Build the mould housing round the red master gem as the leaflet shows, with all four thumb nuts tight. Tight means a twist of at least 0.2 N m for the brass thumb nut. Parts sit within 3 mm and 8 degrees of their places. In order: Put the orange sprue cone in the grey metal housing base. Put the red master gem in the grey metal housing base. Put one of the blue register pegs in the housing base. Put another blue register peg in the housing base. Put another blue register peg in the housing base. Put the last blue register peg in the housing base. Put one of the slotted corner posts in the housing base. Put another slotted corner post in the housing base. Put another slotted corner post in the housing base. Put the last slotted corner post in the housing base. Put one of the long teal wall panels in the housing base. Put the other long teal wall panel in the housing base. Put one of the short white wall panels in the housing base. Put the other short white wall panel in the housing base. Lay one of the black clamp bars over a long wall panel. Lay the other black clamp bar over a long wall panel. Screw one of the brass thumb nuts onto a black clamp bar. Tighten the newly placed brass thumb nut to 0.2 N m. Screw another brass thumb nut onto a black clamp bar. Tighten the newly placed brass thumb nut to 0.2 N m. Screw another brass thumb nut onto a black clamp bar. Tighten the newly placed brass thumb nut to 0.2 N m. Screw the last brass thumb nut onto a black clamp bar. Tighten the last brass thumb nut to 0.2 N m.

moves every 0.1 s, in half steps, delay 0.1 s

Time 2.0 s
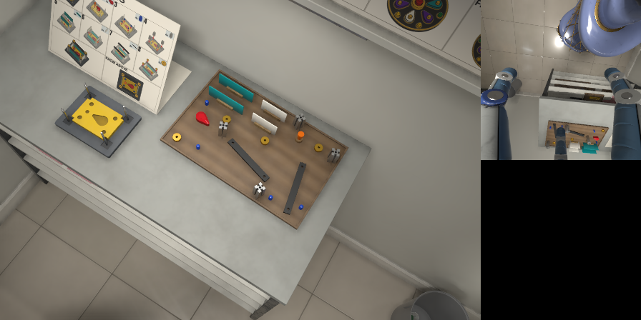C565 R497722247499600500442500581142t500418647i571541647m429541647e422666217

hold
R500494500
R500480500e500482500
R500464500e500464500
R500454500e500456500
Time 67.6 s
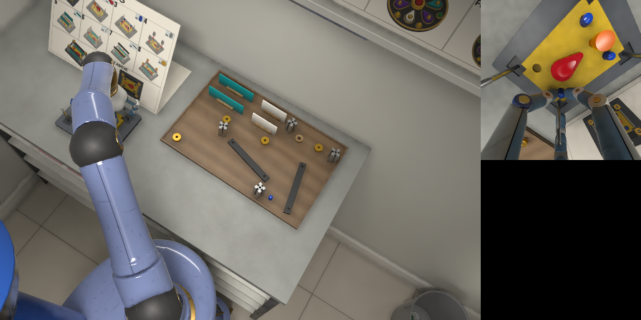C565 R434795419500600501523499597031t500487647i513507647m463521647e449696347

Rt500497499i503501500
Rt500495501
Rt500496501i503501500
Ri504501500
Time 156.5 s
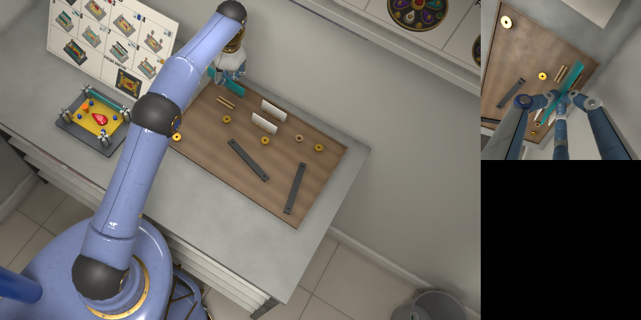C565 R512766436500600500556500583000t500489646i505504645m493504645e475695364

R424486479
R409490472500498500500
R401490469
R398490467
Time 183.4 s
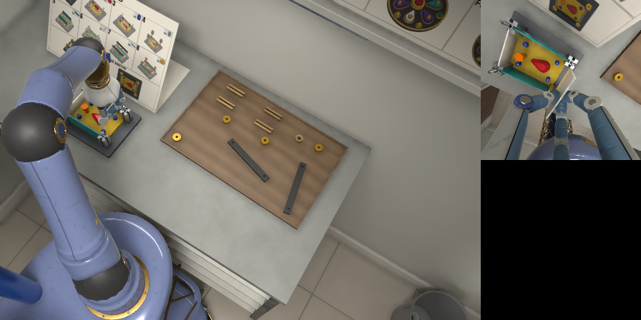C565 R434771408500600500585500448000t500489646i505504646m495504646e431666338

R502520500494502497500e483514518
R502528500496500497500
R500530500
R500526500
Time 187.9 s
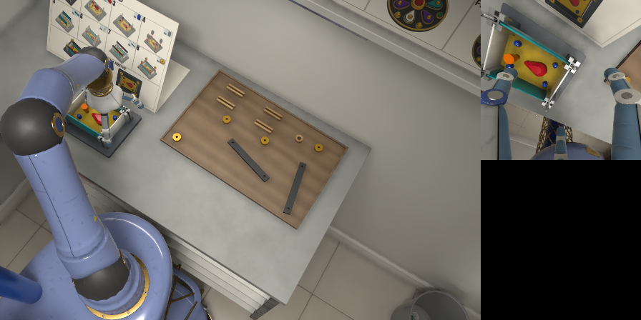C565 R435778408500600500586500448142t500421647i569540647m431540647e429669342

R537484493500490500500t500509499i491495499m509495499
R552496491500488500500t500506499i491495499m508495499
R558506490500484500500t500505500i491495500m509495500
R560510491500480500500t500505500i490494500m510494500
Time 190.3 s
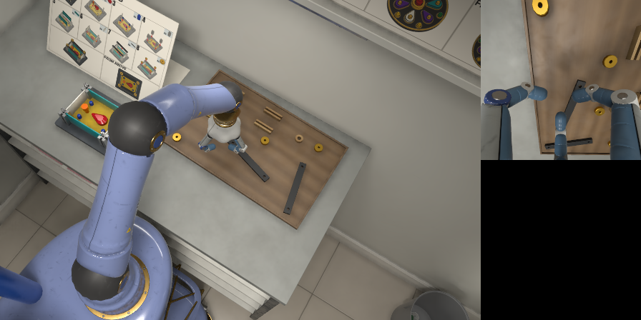C565 R513786393499600500587500549042t500469633i524514632m476514632e471672345

R562510489500482498500
R560512489500482500500
R556516490500484500500
R544522492500488498500
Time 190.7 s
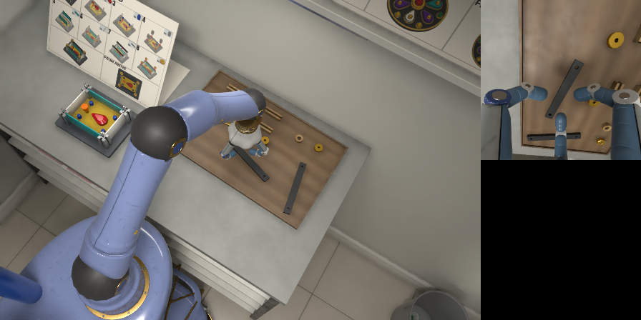C565 R526789391499600500579501561043t500470633i525515632m474515633e480676345

R529528494500492498500
R516530498500496500500
R506528499500498500500
R502516498
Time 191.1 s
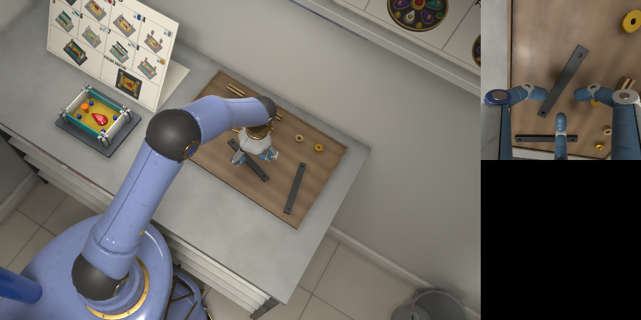C565 R532795390499600500576501565043t500470633i525515632m474515633e485681347

hold
R500500500
hold
R500502500
R498516500
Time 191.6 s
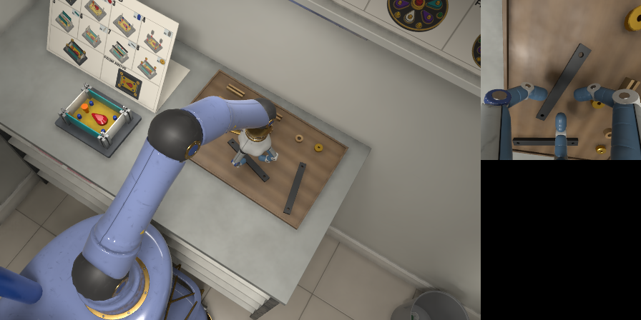C565 R532797390500600500576500565043t500470633i525515632m474515633e486682347

R498530500
R498530502
R498522502
R498516500
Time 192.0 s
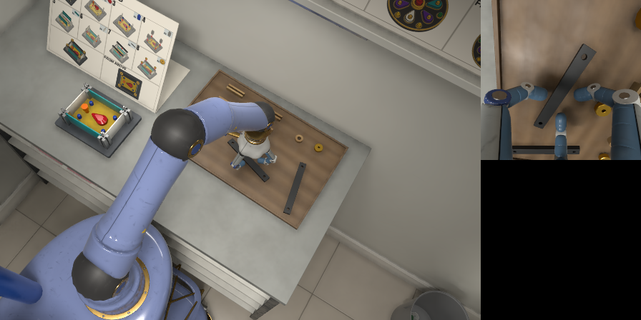C565 R532802390500600500576500565044t500470633i525515632m474515633e487685349

R500516498
R500510500
Rt500499501
Rt500501500i497498499m503498499
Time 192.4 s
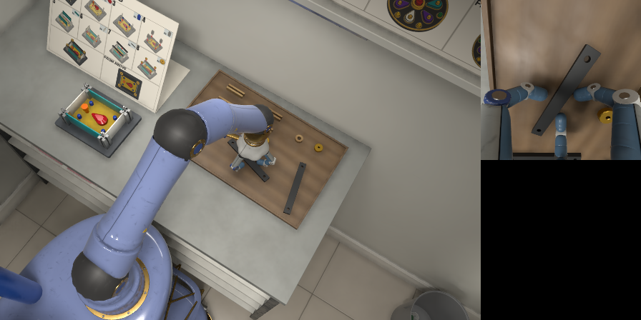C565 R531804390500600500576500565043t500470632i525515632m474515632e488686350

Rt500503499i493496497m507496497
Rt500505498i492495496m508495496
Rt500506498i493496497m508495497
Rt500505499i495497499m505497499
Rt500504500m504498500
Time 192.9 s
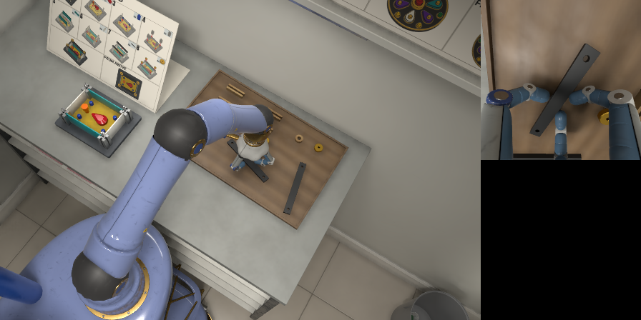C565 R531805390500600500576501565031t500473631i519511629m481511629e488686350

Rt500504500i497498500m503498500
Rt500504500i497498500m503498500
R500498500t500505499i496497499m504497499
R500488500t500505499i496497499
R500478500t500506498m504496498
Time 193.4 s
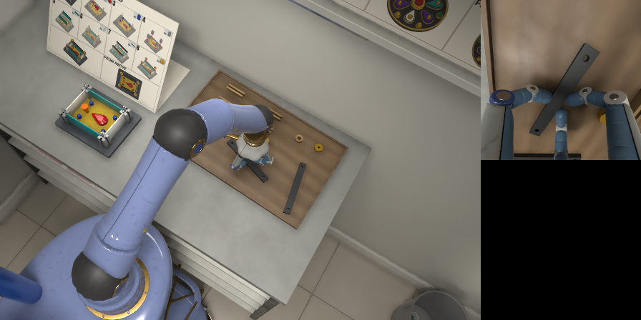C565 R531805390500600500576500565022t500477631i515509630m486509630e488686350

R500472500t500506498i496496498
R498470500500498500500m503496499
R496468501
R490470502
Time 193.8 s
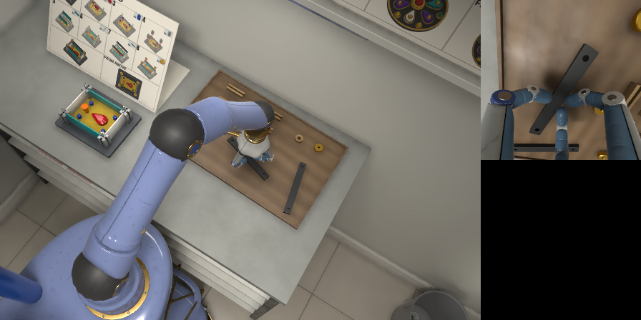C565 R531800390500600500576500565020t500477632i512509630m487509630e486683348

R479472507
R466474513500498500500
R449478519500496500500
R434484525500496500500
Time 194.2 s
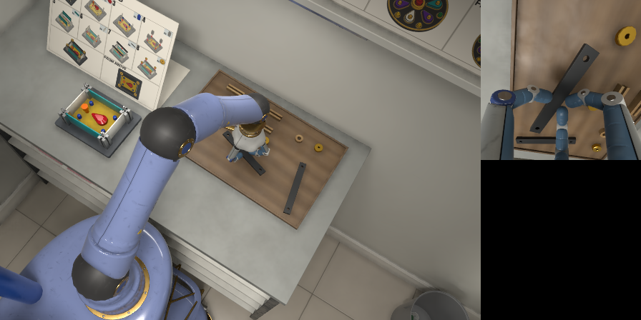C565 R527793392500600500575500566019t500477632i512509630m488509630e482679347

R419486530500494500500
R406486533500492500500
R400484534500492502500
R400484536500492502500
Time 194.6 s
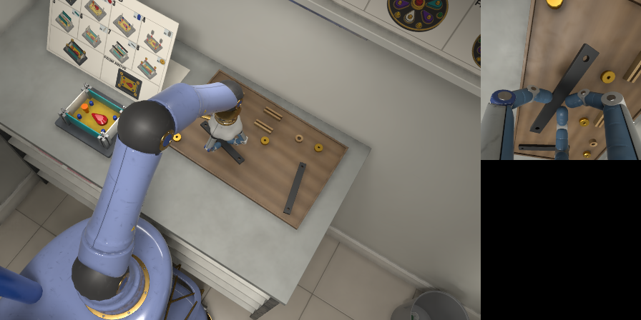C565 R512790397501600500572499569019t500477632i512509630m488509630e472675347

R400484536498490502500
R400484536500490500500
R402484534500490500500
R402484534500490502500
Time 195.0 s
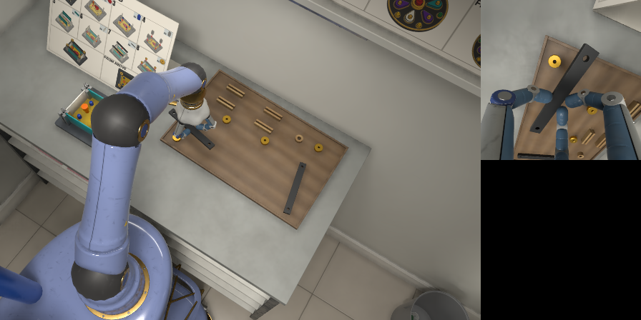C565 R487786407501600500567500575019t500477632i512509630m488509630e462672348

R402486536500490502500
R402486534500492500500
R402484534500492500500
R402484534500490502500
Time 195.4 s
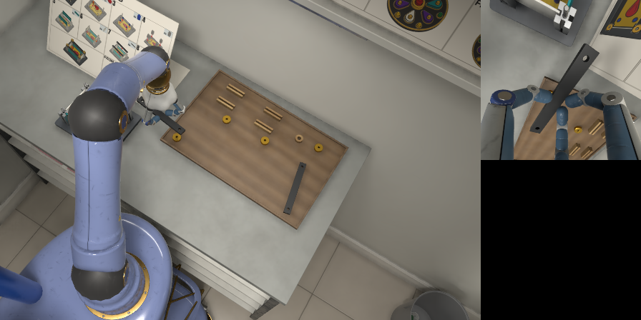C565 R466783415501600500561500579019t500477632i512509630m488509630e453673350

R400484534500492502500
R402484534502492500500
R406486533502492500500
R412486532
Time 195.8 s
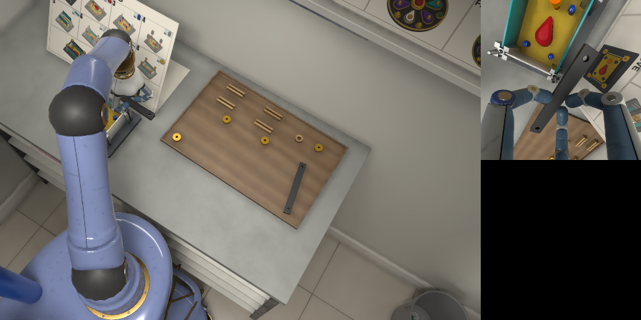C565 R447780422500600500557500582019t500477632i512509630m488509631e444675353

R429490526500496502500
R449498517
R468510509
R481520505
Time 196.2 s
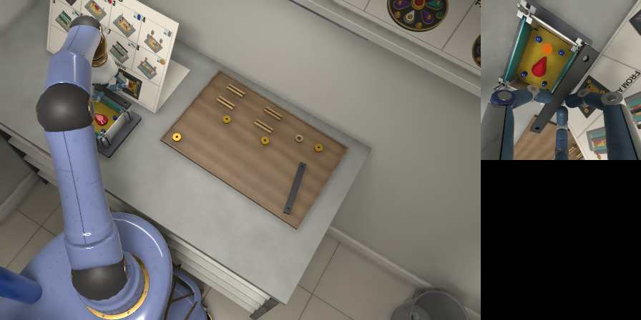C565 R429777429500600500553500585019t500477632i512509630m488509631e437679356

R492514503
hold
hold
hold
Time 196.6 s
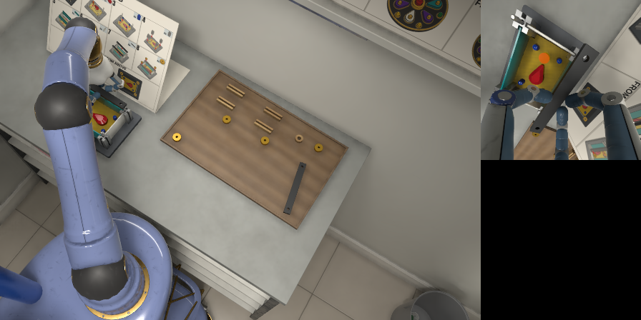C565 R426780430500600500553500585019t500477632i512509630m488509631e436681358

hold
R502506500505498497500
R504510501509496493500e483496491
R504512501507498495500
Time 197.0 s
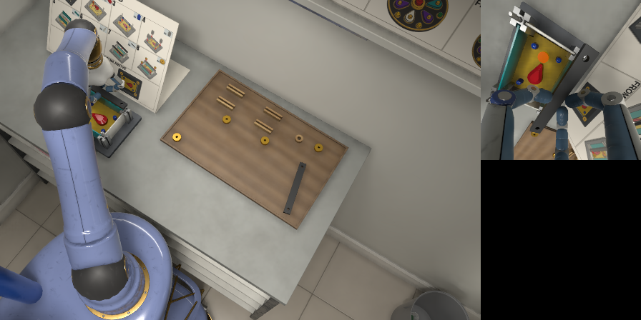C565 R426781430502600502552497585019t500477632i512509630m488509631e436681358

R502512500505500497500
R502512500
R500510498
R500514500
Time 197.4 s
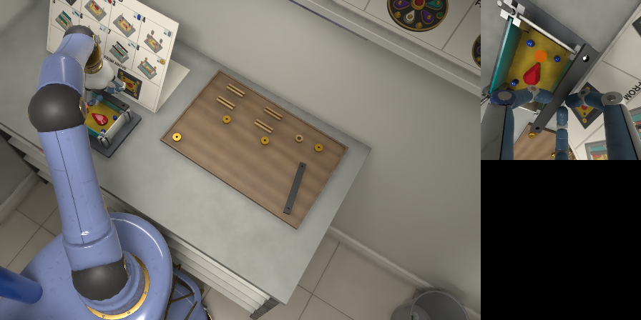C565 R427784430504600505552494585019t500477632i512509630m488509631e433681357

R500518500
R500520500
R500520498
R500512498
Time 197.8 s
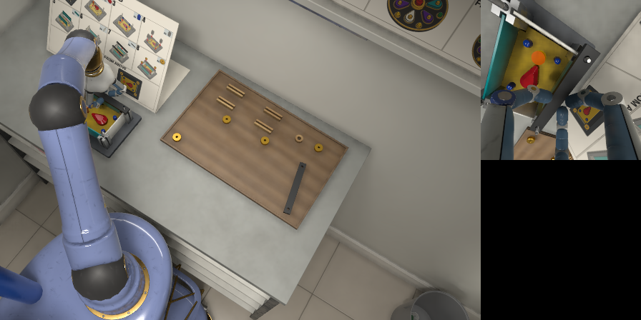C565 R427787430504600505552494585019t500477632i511509630m489509631e433683358

R500504500
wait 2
R500500500
R500498500
R502498500
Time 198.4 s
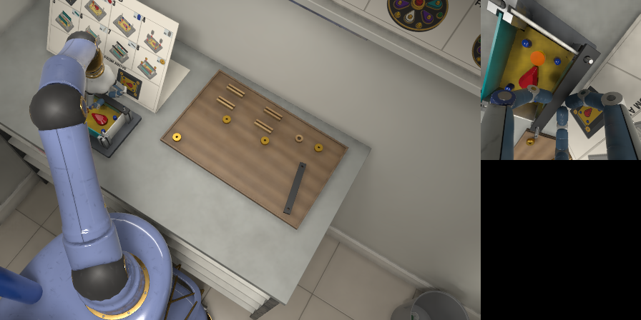C565 R427789430504600505552494585018t500477632i511509629m489509630e433683359

hold
hold
R502500500
R502502500
R500504498
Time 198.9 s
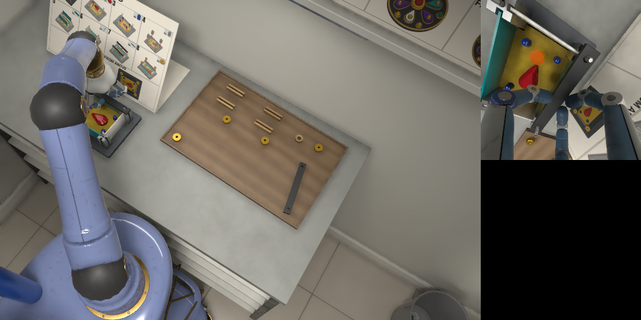C565 R427789430504600505552494585018t500477632i511509630m489509630e433683359

hold
R500500500
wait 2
Ri499496499
Rt500503498i503498500m498498499
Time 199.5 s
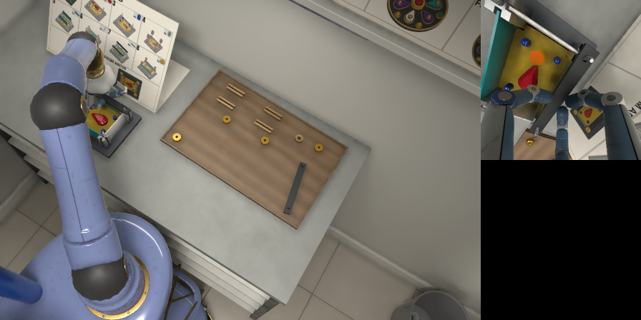C565 R427789430504600505552494585018t500477632i511509630m489509630e433683359

Rt500497500i509502502m491503502
Rt500493501i514505503m486505502
Rt500492502i513506502m486506502
R500496500t500495500m492504501
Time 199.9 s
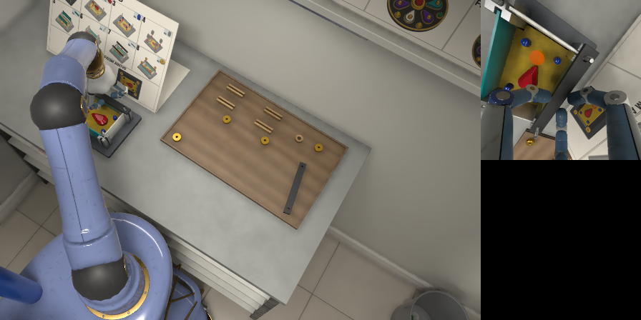C565 R427789430504600505552494585025t500476632i516510631m484510631e433683359

R500482500i504502500
R502464498t500500499i501500500
R511454496500502500500
R522456489500506500500
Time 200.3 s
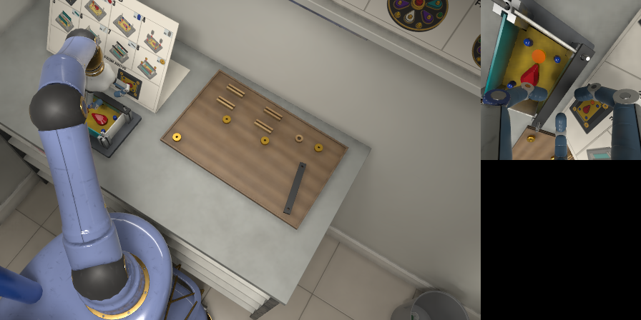C565 R427787430504600505552494585044t500470633i526515632m474515633e434681357

R537472485500508500500
R550488479500510500500
R567500471500514500500
R582506466500518500500
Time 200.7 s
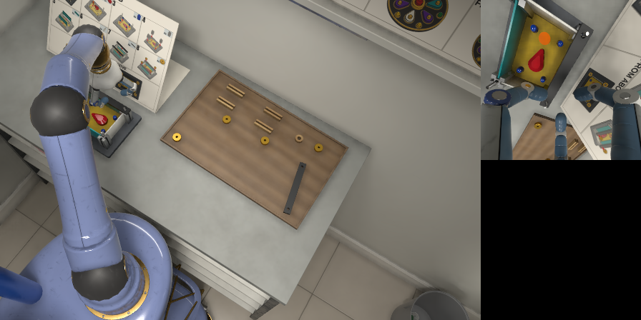C565 R435779427504600505557493582044t500470632i526515632m474515633e437676353

R593508461500522502500
R595510459498524502500
R595510459498526500500
R595510461500528500500
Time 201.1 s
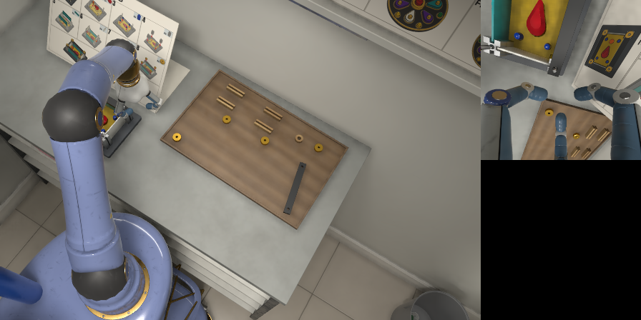C565 R454781418503600505569494572044t500470632i526515632m474515633e445672349

R599508460500530500500
R597510458500530502500
R597510458500530502500
R595508459500530500500
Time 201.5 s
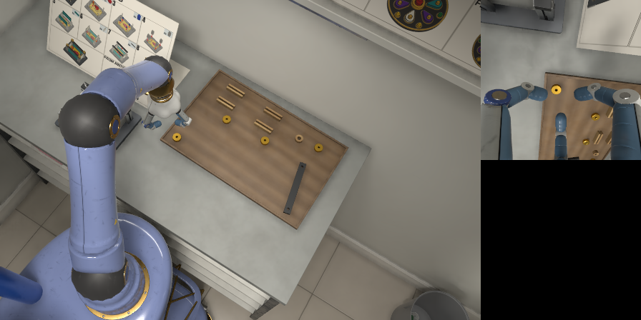C565 R472783410504600504582495557044t500470632i526515632m474515633e453670346

R595510459498532500500
R597510460498534502500
R597510460500532502500
R595510459500532500500
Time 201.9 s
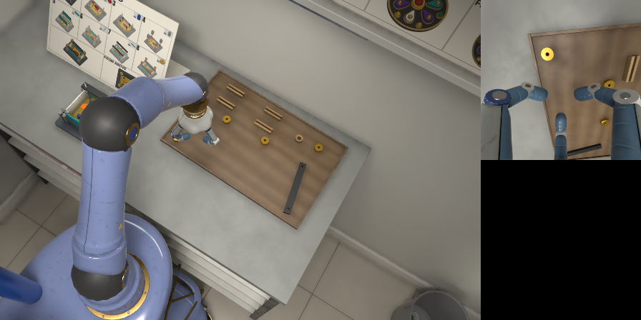C565 R496785399503600503595496532044t500470632i526515632m474515633e461670345

R595510459500532500500
R595510459500532502500
R595510459500530502500
R597510460498530500500
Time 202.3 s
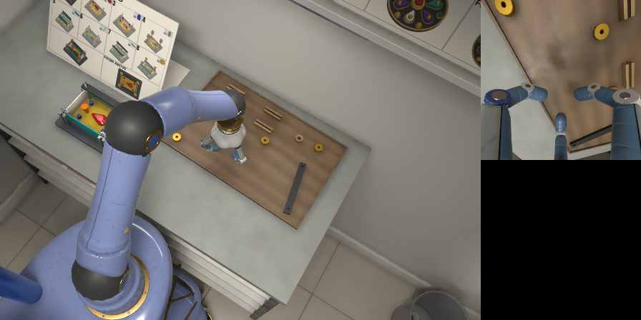C565 R517788389502600502600498508044t500470632i526515632m474515633e471673345

R597510460498528500500
R595508459500526500500
R595508457500526500500
R595510459500524500500
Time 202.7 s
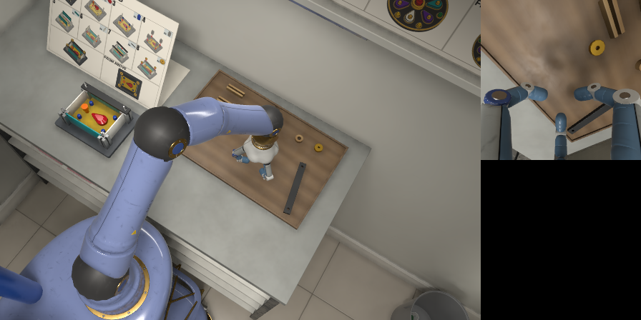C565 R538790380501600501599499487044t500470632i526515632m474515633e482678346

R593512461500520500500
R586510462500518500500
R569508470500512500500
R550510477500508500500
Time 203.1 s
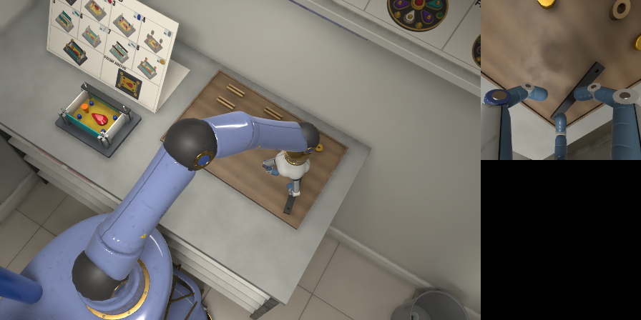C565 R558792371500600500596500470044t500470632i526515632m474515633e495686344

R530518486500506500500
R515524494
R506516499500502498500
hold
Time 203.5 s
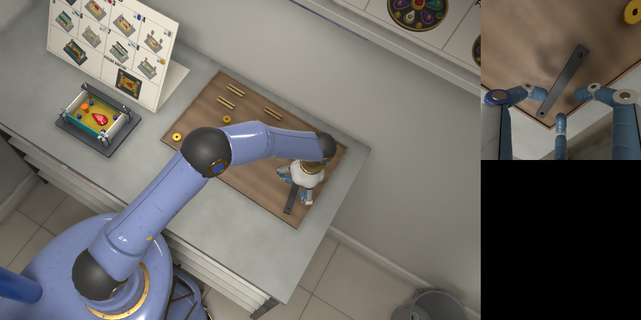C565 R566795367499600500594501466044t500470632i526515632m474515633e501692344

hold
R498516502
R496530501
R496530501
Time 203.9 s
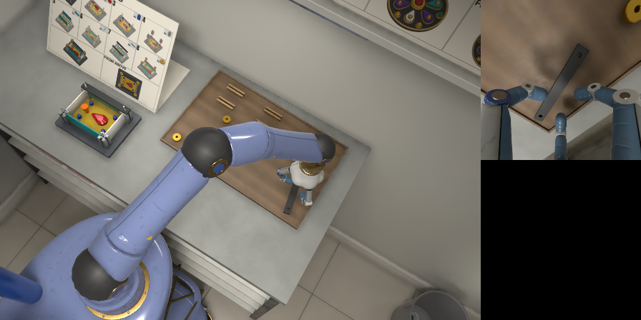C565 R566797367500600500594500465044t500470632i526515632m474515633e501693344

R498522500
R500518500
R500514500
R500508500
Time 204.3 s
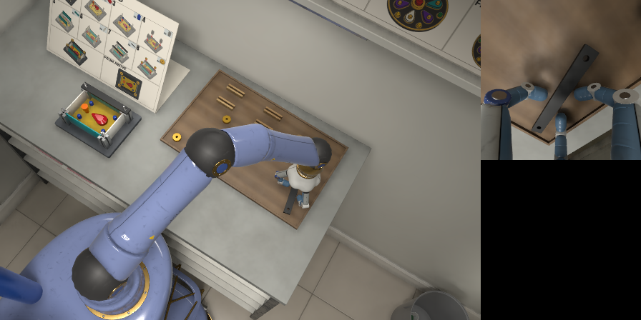C565 R565803367500600500594500466044t500470632i526515632m474515633e502695345

hold
hold
Rt500506500i496498500m504498500
hold
Ri496498500
